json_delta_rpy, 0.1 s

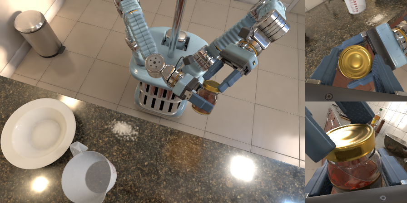R 480 212 996, 33 95 -2, 78 -26 57, 73. L 436 197 1048, 77 -47 -43, -63 -65 -41, 58. Camera 759 81 1533, -38 -9 -92, -30 96 3

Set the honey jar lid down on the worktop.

{"right": {"position": {"x": -0.1, "y": 0.0, "z": 0.0}, "grip": 0.68}, "left": {"position": {"x": -0.2, "y": 0.3, "z": -0.2}, "rotation": {"roll": -3.4, "pitch": 0.4, "yaw": 4.7}, "grip": 0.51}}
